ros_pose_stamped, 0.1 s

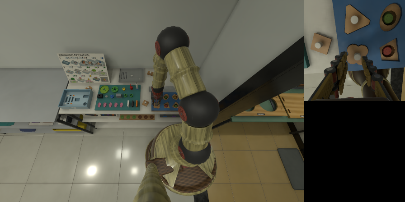R 446 71 893, 1 0 -100, -20 -98 0, 33. Base. Camera 36 182 1866, 41 -7 -91, -17 -99 0
pose: {position: {x: 0.4458, y: 0.0713, z: 0.8933}, orientation: {x: -0.995, y: 0.102, z: -0.006, w: 0.000}}
gripper: {position: 0.0330}
base: {forward: 0.0000, left: 0.0000, turn_left: 0.000}

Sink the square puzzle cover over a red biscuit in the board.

pose: {position: {x: 0.4661, y: 0.1100, z: 0.8920}, orientation: {x: -0.996, y: 0.094, z: -0.006, w: 0.000}}
